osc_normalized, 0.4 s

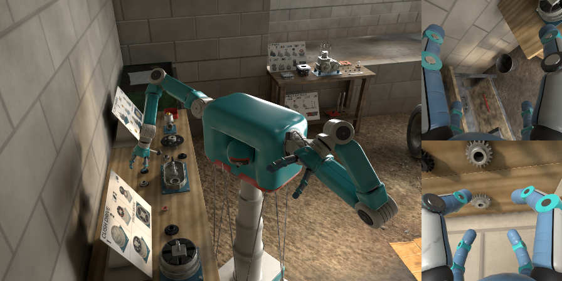R 302 -514 151, 28 -23 -93, 96 8 27, 65, tips 0 -39 123, 39 0 123, 0 40 123, -39 0 123. L 319 377 539, 73 -31 -61, -47 -87 -13, 126, tips 0 73 123, 73 0 123, 0 -73 123, -73 0 123. Base. Camera 991 792 1161, -58 -62 -52, -72 70 -3

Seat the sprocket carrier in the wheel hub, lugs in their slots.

[-0.390, -0.446, -0.023, -0.096, 0.082, -0.054, -0.04, 0.000, 0.000, 0.000, 0.000, 0.000, 0.000, 0.000, 0.000, 0.000, 0.000, 0.000, 0.000, 0.000, 0.000, 0.000, 0.000, 0.000, 0.000, -1.00, 0.000, 0.000, 0.000, 0.000, 0.000, 0.000, 0.000, 0.000, 0.000, 0.000, 0.000, 0.000, 0.000, 0.000, 0.000]
